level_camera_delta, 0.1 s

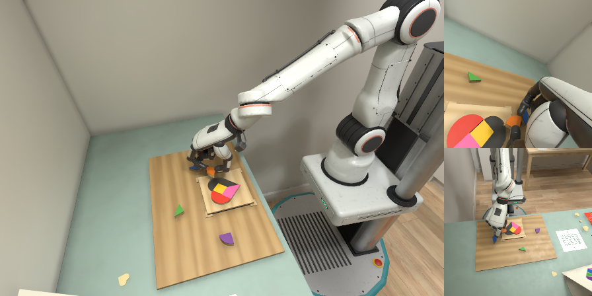R -58 599 568, 0 100 0, -97 0 25, 14, tips 25 41 155, 25 89 157, 9 64 90, -14 60 80, -31 60 72. Base. Camera 649, -2 66 75, 100 3 0

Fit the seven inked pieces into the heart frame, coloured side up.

R503500477500520500486t500507498i501493497m500500500r500500500l501499501 B500500500
